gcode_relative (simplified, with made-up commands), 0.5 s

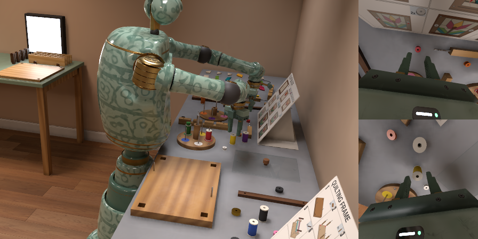R 454 78 67, 0 -1 -100, 68 -73 1, 41. L 579 370 82, -1 0 -100, -29 -96 0, 34. Base. Camera 157 -1555 778, 2 93 -38, 100 0 6

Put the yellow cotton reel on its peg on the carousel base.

T1 G91 G1 X-0.3 Y-0.1 Z-21.2
